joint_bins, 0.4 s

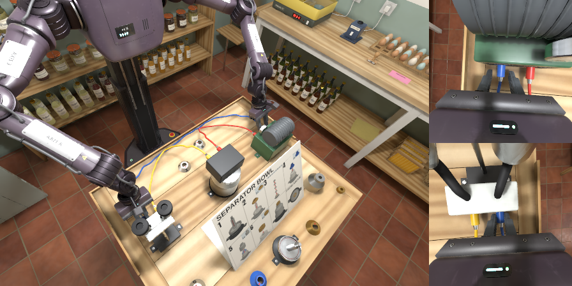R joints 71 51 -102 79 -44 -20 -67, 569 -328 52, 35 -7 -93, 0 -100 8, 16. L joints 56 56 -84 81 -42 -26 -79, 565 352 51, 41 8 -91, -1 -100 -9, 36. Torso joints 868. Base. Camera 852 -305 867, -37 41 -83, 67 74 7

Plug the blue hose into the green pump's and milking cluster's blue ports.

128 137 128 145 118 124 134 0 127 131 128 133 129 127 129 84 128 129 128 128
